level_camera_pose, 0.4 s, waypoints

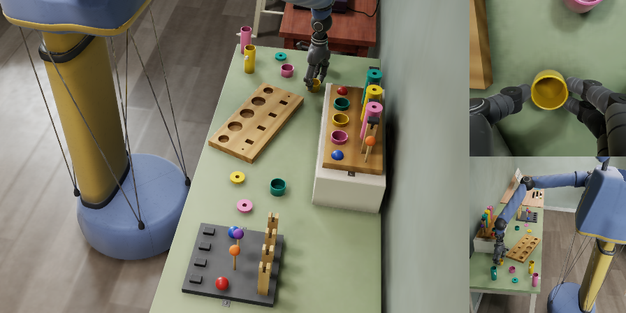R 319 1314 1748, 0 100 -1, 52 0 86, 44, tips 0 -33 176, 15 33 178, -15 33 178. Base. Camera 1353, 0 70 71, 100 -1 0
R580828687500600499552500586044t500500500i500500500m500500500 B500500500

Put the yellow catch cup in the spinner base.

R578822686500600499552500586029t500513496i500488497m500489498
